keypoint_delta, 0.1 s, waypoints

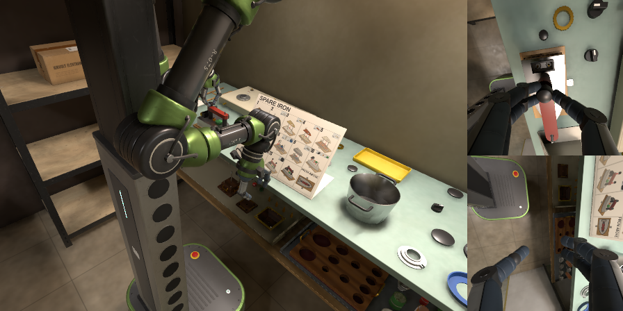R 97 611 668, 22 95 22, 67 -31 67, 49, tips 0 -34 146, 12 32 147, -12 32 147. L -89 629 1323, -1 100 -1, 87 1 49, 15, tips 0 17 145, 12 -15 147, -12 -15 146. Base. Camera 775, 3 59 81, 100 -4 0

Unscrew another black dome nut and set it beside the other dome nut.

R500500500497501498503499504t500500500i500500500m500500500 L499498499485500503520501504t500487495i500511496m500510496 B500500500
